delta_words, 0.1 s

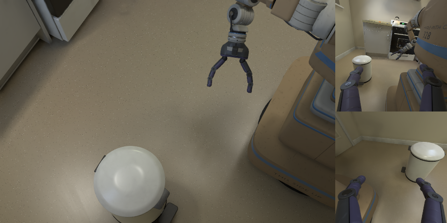R 187 1360 610, -13 54 -83, -97 8 21, 119, tips 0 -68 147, 0 67 147. L 565 1162 266, -80 14 59, 57 -17 81, 126, tips 0 75 146, 0 -74 147. Camera 1869, -1 93 36, 100 2 0

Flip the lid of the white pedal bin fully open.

R left 20 down 9 near 38 tipaway 3 ccw 1 tipleft 7 close 17t500509499i500490499 L right 0 tipaway 0
